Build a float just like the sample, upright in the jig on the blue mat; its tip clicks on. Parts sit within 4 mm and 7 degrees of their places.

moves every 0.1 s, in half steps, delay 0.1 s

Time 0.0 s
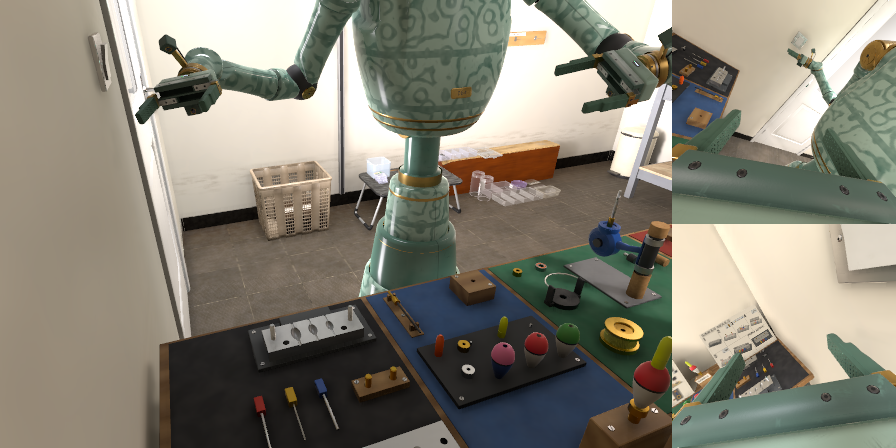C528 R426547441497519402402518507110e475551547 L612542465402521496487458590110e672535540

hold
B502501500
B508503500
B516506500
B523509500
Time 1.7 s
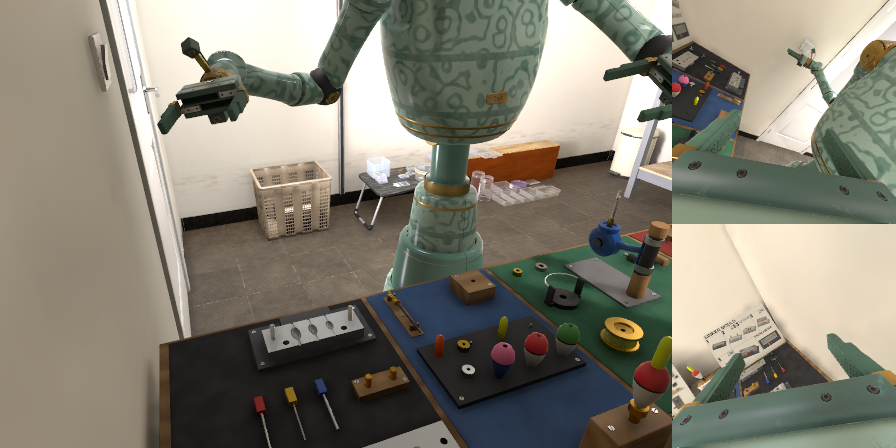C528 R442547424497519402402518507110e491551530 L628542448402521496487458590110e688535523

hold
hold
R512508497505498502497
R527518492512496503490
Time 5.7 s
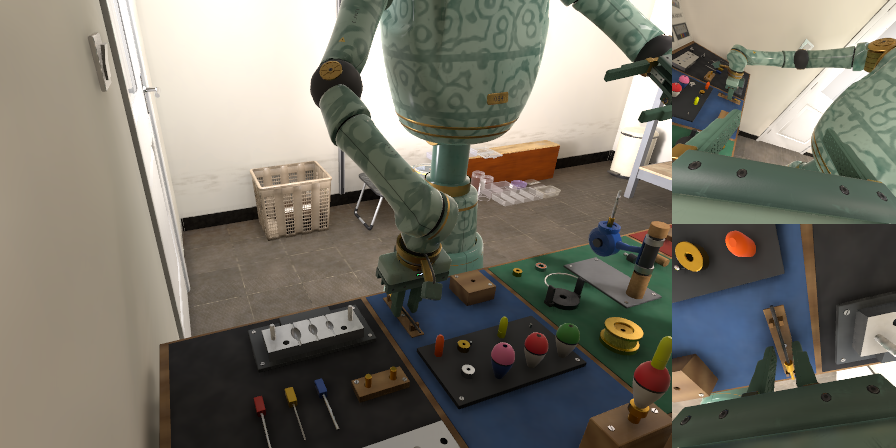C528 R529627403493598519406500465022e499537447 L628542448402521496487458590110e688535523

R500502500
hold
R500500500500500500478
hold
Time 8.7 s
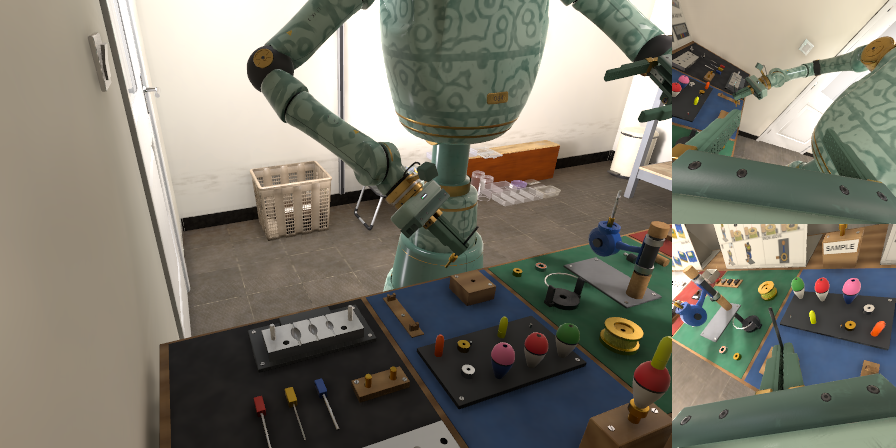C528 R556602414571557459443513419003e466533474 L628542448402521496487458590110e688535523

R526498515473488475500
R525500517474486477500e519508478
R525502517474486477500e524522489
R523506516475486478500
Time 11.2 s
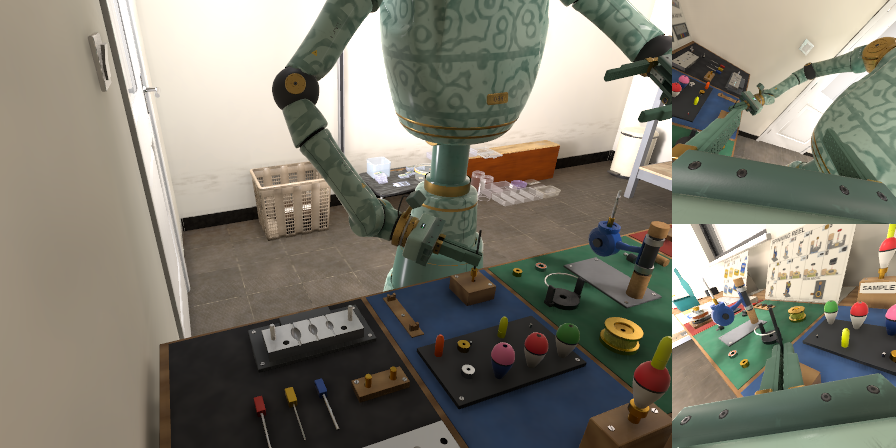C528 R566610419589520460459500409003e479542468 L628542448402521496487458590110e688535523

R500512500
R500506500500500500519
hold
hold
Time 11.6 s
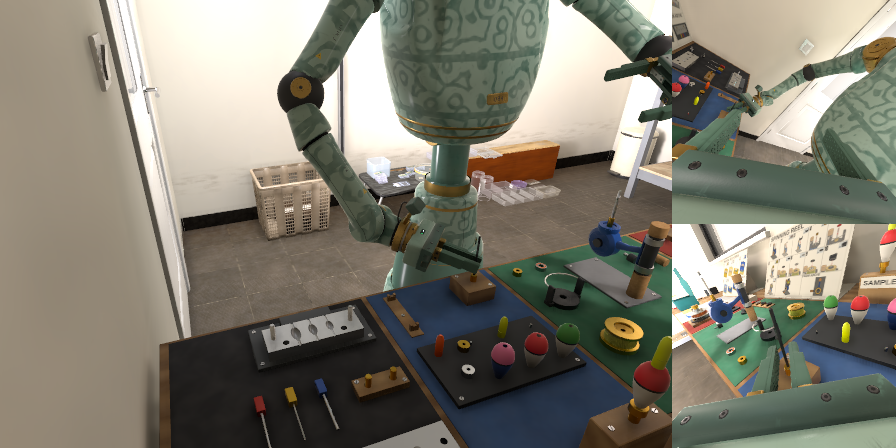C528 R566613419589520460459500409022e481544468 L628542448402521496487458590110e688535523

hold
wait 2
R485488507498502495503
R469476509496506491508
R453462503494516487500
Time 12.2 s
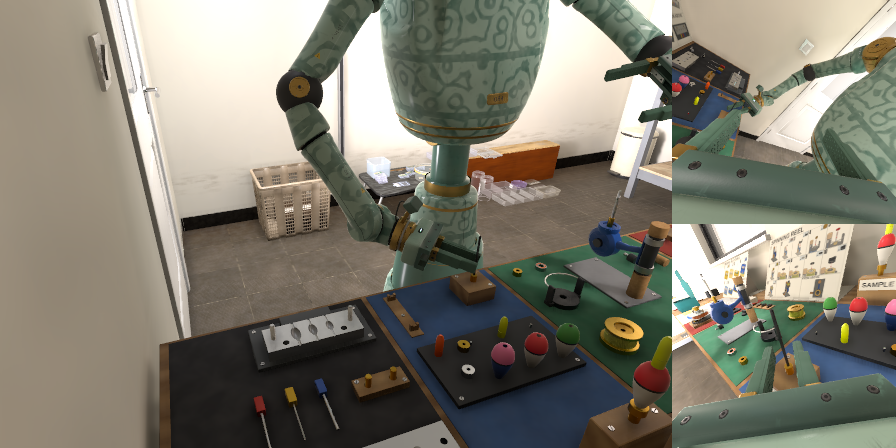C528 R564611420589517459458500409030e481543468 L628542448402521496487458590110e688535523

R449456490494526487500
R456462471497534493500
R471472454501538497500
R480478445504540500500
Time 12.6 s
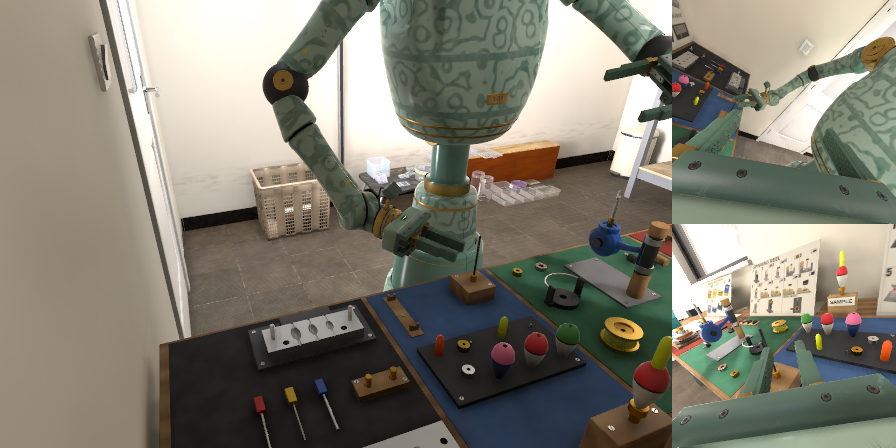C528 R555604416580511442441501419030e473541475 L628542448402521496487458590110e688535523

R483482442505540502503
R484484444506540504500
R484484444506540504500
R483486446509540505500
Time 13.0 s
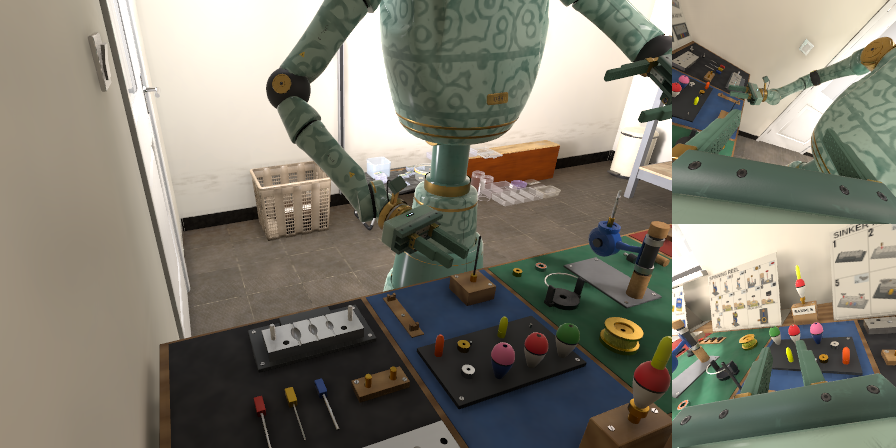C528 R551600404560515422421503439033e474544482 L628542448402521496487458590110e688535523

R483490446511540504500e553548559
R484492450513538505500e563548553
R488496453516536506500e554536522
R492502458520532506500e535518484
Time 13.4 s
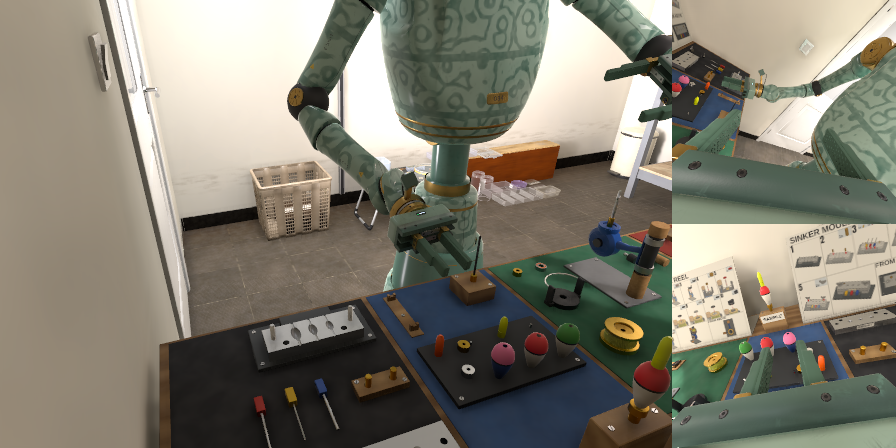C528 R547598393537524410407504463033e483553492 L628542448402521496487458590110e688535523

R493508459527530507500e521504460
R496514467532526508500e516498449
R498518472534524507500
R502522479536520506500
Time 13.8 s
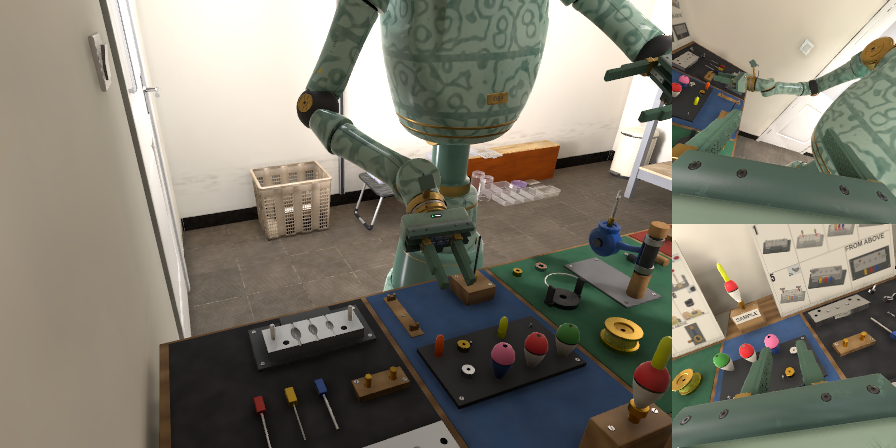C528 R546600385517542411401504483033e489555486 L628542448402521496487458590110e688535523

R505522482539518504500
R507524486539514504500
R508524488538512502500
R507528492540510502500
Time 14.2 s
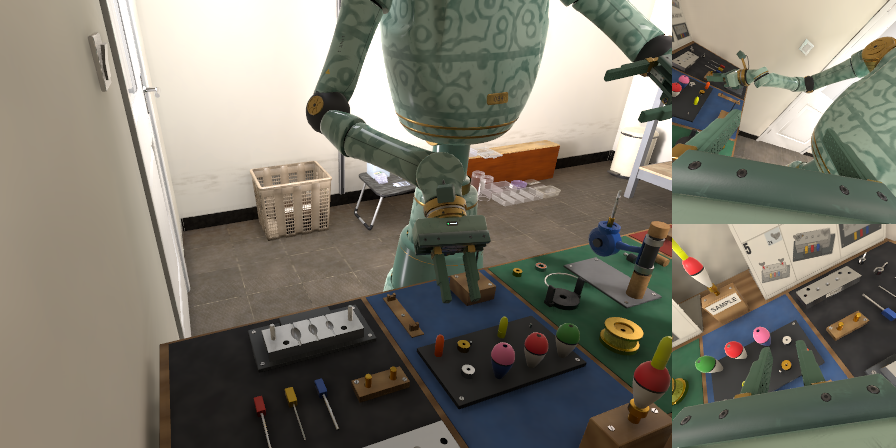C528 R547605381505565424400503496033e494554476 L628542448402521496487458590110e688535523

R509528496540508502500
R511526500538508502500
R511522500536506501500
R509518500529504500500
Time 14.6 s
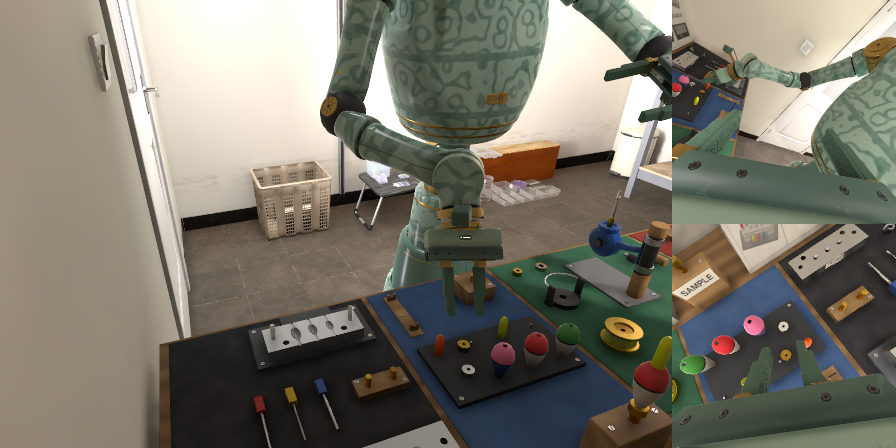C528 R549611380499583444400501503033e502553467 L628542448402521496487458590110e688535523

R505512502520502500500
R503506503511502500500
hold
hold
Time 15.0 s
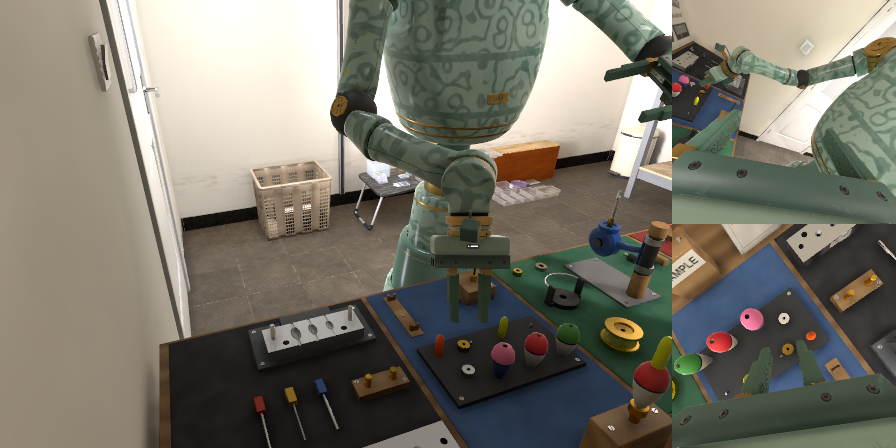C528 R550613380499589455400501504033e507552462 L628542448402521496487458590110e688535523

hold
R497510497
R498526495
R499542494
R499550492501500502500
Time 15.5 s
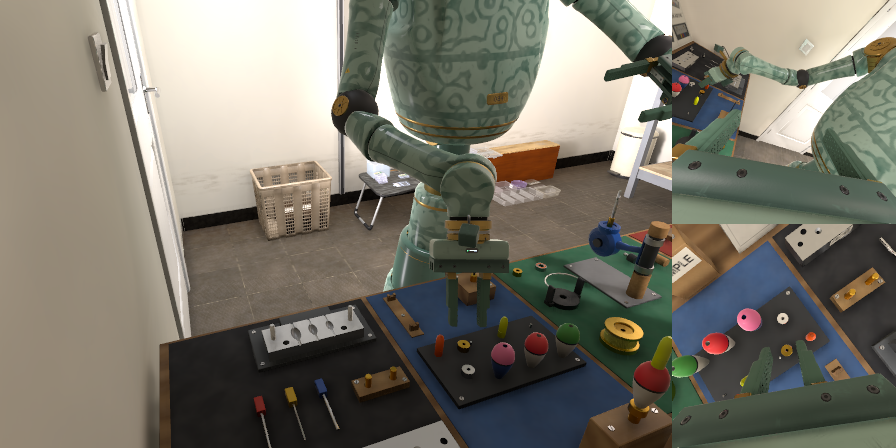C528 R550616380499589455400501504033e508552462 L628542448402521496487458590110e688535523

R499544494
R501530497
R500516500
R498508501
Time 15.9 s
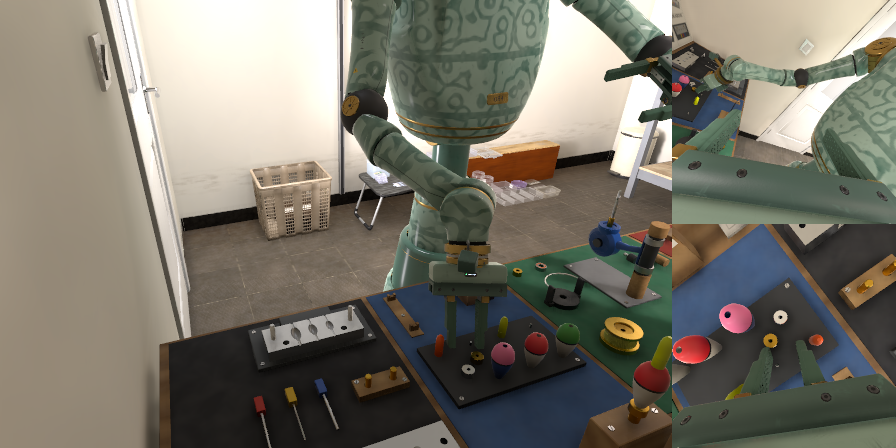C528 R550625378498590456400500504033e512551460 L628542448402521496487458590110e688535523

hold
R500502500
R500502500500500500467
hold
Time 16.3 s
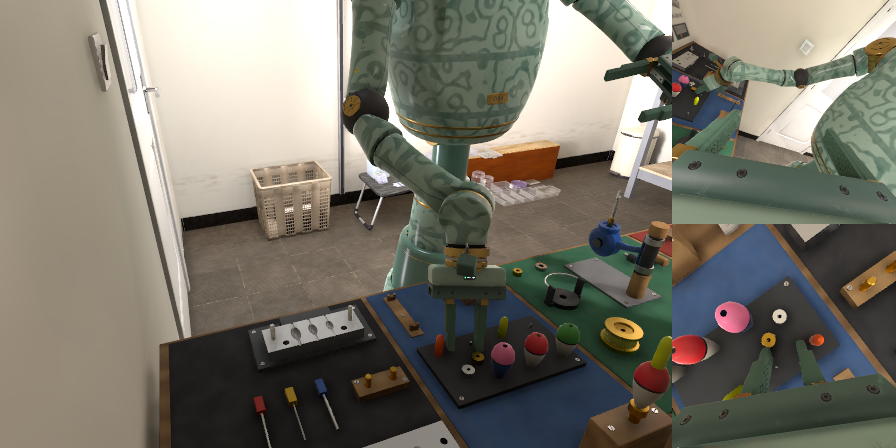C528 R550625378498590456400500504033e513551460 L628542448402521496487458590110e688535523

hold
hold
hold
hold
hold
